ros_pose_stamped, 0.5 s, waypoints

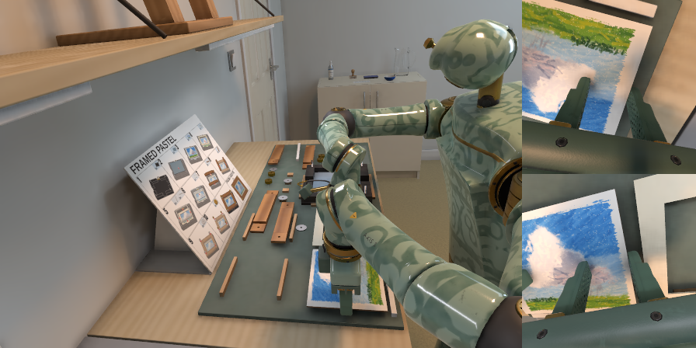R 415 112 34, 1 16 -99, 0 -99 -16, 43. L 414 251 33, -1 -15 -99, 0 99 -15, 43. Base. Camera 417 807 531, 21 -89 -40, -98 -19 -10
right_pose: {position: {x: 0.4149, y: 0.1119, z: 0.0338}, orientation: {x: -0.997, y: -0.001, z: -0.003, w: 0.083}}
right_gripper: {position: 0.0432}
left_pose: {position: {x: 0.4140, y: 0.2514, z: 0.0325}, orientation: {x: 0.002, y: -0.997, z: 0.077, w: 0.004}}
left_gripper: {position: 0.0429}
base: {forward: 0.0000, left: 0.0000, turn_left: 0.000}

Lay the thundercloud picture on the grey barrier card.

right_pose: {position: {x: 0.4153, y: 0.1144, z: 0.0539}, orientation: {x: -0.996, y: -0.002, z: -0.003, w: 0.088}}
right_gripper: {position: 0.0413}
left_pose: {position: {x: 0.4137, y: 0.2476, z: 0.0515}, orientation: {x: 0.002, y: -0.997, z: 0.081, w: 0.005}}
left_gripper: {position: 0.0413}
